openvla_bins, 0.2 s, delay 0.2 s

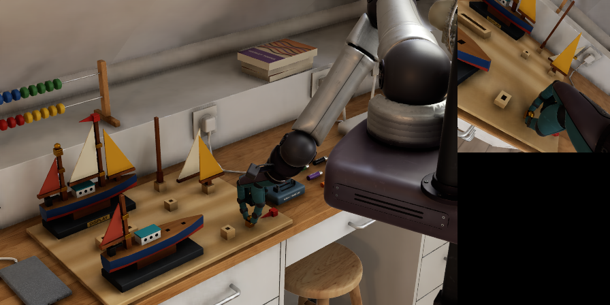R 49 147 1613, -6 92 39, -65 -33 68, 2, tips 15 34 125, 16 58 126, 6 43 72, -10 40 64, -21 39 57. Base. Camera 891, -1 -90 -45

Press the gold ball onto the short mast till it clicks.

128 124 126 128 128 128 1 128 128 128 128 128 128 128 128 127 128 129 127 128 129 126 128 128 128
